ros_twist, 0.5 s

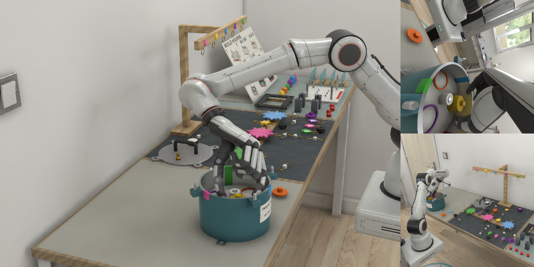R 440 432 128, -14 54 -83, -98 -20 4, 46, tips 21 19 177, 22 112 178, 9 62 106, -14 57 94, -31 56 84. Base. Camera -49 1576 790, 43 -82 -37, -89 -45 -3

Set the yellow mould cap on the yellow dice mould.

twist: {linear: {x: 0.011, y: -0.021, z: 0.071}, angular: {x: 0.06, y: -0.07, z: 0.06}}
gripper: {position: 0.048}
thumb: {thumb_x: 0.000, thumb_y: 0.000, thumb_z: 0.000}
index: {index_x: -0.002, index_y: 0.002, index_z: -0.002}
middle: {middle_x: 0.000, middle_y: 0.000, middle_z: 0.000}
ring: {ring_x: 0.000, ring_y: 0.000, ring_z: 0.000}
little: {little_x: 0.000, little_y: 0.000, little_z: 0.000}
cmd_vel: {linear: {x: 0.000, y: 0.000}, angular: {z: 0.000}}
